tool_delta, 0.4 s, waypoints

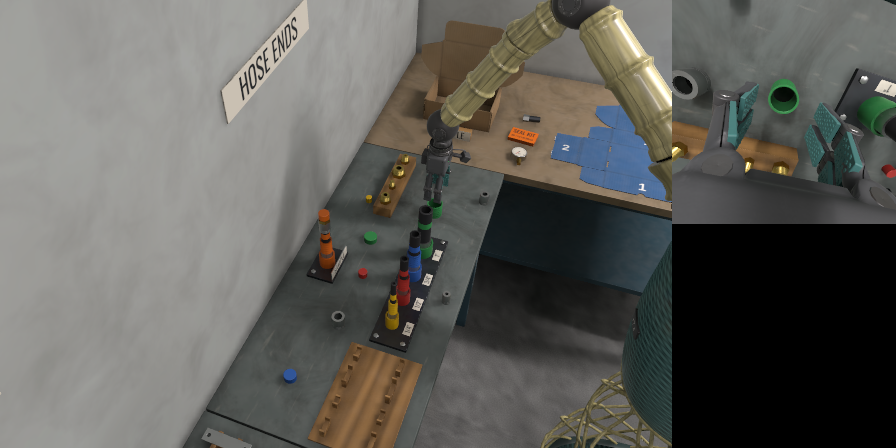R 246 1284 1370, 0 100 -1, -39 -1 -92, 68. Base. Camera 1388, -3 72 69, 100 4 0

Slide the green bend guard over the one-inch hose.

R500499561500500500500 B500500500
